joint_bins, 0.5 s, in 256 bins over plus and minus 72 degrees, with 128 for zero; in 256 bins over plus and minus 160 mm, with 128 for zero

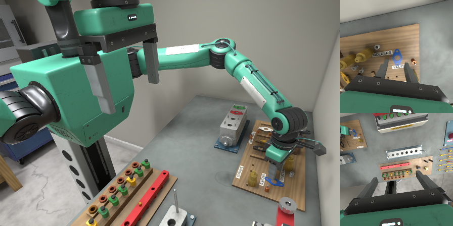R joints 144 40 -110 104 133 -97 59, 466 -189 474, 0 0 -100, 0 -100 0, 110. L joints 95 21 -116 69 104 -69 23, 717 153 56, 0 0 -100, -36 -93 0, 45. Torso joints 631. Base. Camera 674 -411 592, -47 73 -50, 87 49 -9

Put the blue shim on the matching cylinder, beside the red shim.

128 128 128 128 128 128 128 255 126 126 128 125 127 128 128 104 128 128 128 128
